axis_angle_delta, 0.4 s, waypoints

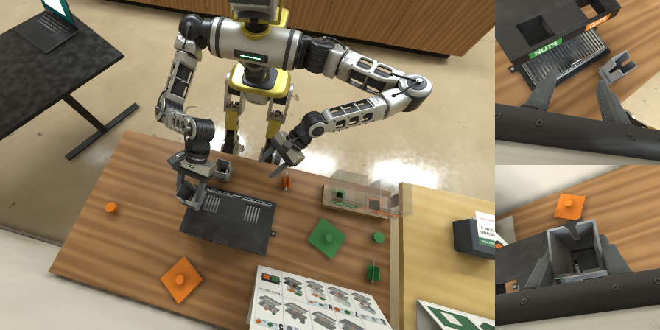R 591 -70 272, 70 -9 -71, -13 -99 0, 56. L 427 142 231, 50 -50 -70, -70 -71 0, 56. Base. Camera 719 152 933, -37 -10 -92, -26 97 -1

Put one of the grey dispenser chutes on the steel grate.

right position: -1.0 4.8 -1.3; rotation: -0.01 -0.01 1.00 7.8; gripper: 4.4
left position: 0.0 0.0 0.0
base: 0.0 0.0 0.0
